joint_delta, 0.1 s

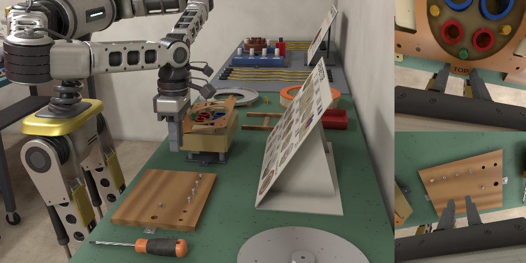R joints 81 61 -89 110 -97 85 -131, 410 -267 142, 0 0 -100, 1 -100 0, 21. L joints 94 14 -111 110 -93 70 -85, 340 9 110, 0 1 -100, 1 -100 -1, 39. Torso joints 470. Base. Camera 694 -1163 529, -24 90 -36, 97 24 -4

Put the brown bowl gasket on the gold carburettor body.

L502501502499502501497494 B500500500
